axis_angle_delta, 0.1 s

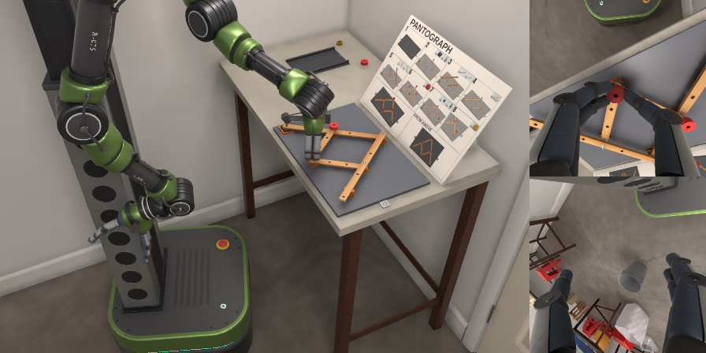R -81 -239 718, -52 -11 -85, 85 -6 -52, 126, tips 0 -75 146, 12 74 147, -12 74 147. L 450 -63 856, -1 0 -100, 18 98 0, 15, tips 0 16 145, 12 -16 146, -12 -17 146. Base. Camera 290 -1223 1869, 2 73 -69, 100 -6 -4

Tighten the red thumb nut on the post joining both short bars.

right position: 0.0 0.0 0.0; rotation: -0.94 -0.35 0.03 0.1
left position: 0.2 0.0 -0.1; rotation: 0.00 -0.01 -1.00 33.0; gripper: 0.1; thumb: 0.0 -1.0 -0.3; index: 0.0 0.8 -0.2; middle: 0.0 0.6 -0.2
base: 0.0 0.0 0.0
